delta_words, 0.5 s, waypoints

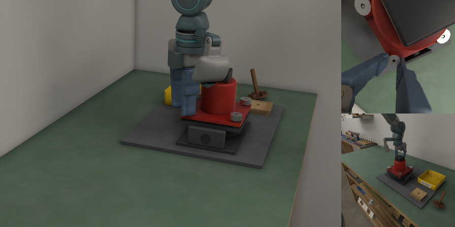R 52 399 1066, 1 100 0, 47 -1 -88, 24. Camera 488, 1 36 93, 100 -4 0

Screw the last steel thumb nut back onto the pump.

R left 10 up 1 away 4 tipaway 1 cw 43 open 15
